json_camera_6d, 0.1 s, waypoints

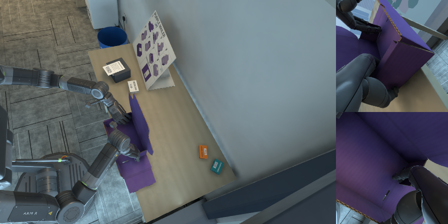R -220 226 1038, -47 65 60, 76 -4 65, 96, tips 15 -12 122, 21 104 125, 4 108 125, -12 106 122, -28 104 102. L -251 41 1169, 30 31 90, -42 -81 41, 4, tips 15 -40 122, 20 -59 124, 4 -60 124, -12 -60 121, -28 -61 109. Base. Camera 1862, 14 -50 -86
{"right": {"position": [-0.220, 0.226, 1.038], "rotation": [-0.445, -0.761, 0.471, 0.760, -0.043, 0.648], "gripper": 0.096, "thumb": [0.015, -0.012, 0.122], "index": [0.021, 0.104, 0.125], "middle": [0.004, 0.108, 0.125], "ring": [-0.012, 0.106, 0.122], "little": [-0.028, 0.104, 0.102]}, "left": {"position": [-0.251, 0.041, 1.169], "rotation": [-0.857, 0.504, 0.109, -0.423, -0.808, 0.411], "gripper": 0.004, "thumb": [0.015, -0.040, 0.122], "index": [0.020, -0.059, 0.124], "middle": [0.004, -0.060, 0.124], "ring": [-0.012, -0.060, 0.121], "little": [-0.028, -0.061, 0.109]}, "base": [0.000, 0.000, 0.000]}

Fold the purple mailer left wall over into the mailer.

{"right": {"position": [-0.220, 0.227, 1.039], "rotation": [-0.448, -0.755, 0.479, 0.759, -0.038, 0.650], "gripper": 0.096, "thumb": [0.015, -0.012, 0.123], "index": [0.021, 0.106, 0.124], "middle": [-0.002, 0.107, 0.125], "ring": [-0.009, 0.106, 0.121], "little": [-0.028, 0.105, 0.102]}, "left": {"position": [-0.251, 0.042, 1.169], "rotation": [-0.855, 0.509, 0.104, -0.428, -0.804, 0.412], "gripper": 0.000, "thumb": [0.018, -0.061, 0.112], "index": [0.020, -0.045, 0.118], "middle": [0.005, -0.056, 0.122], "ring": [-0.012, -0.056, 0.119], "little": [-0.027, -0.061, 0.109]}, "base": [0.000, 0.000, 0.000]}
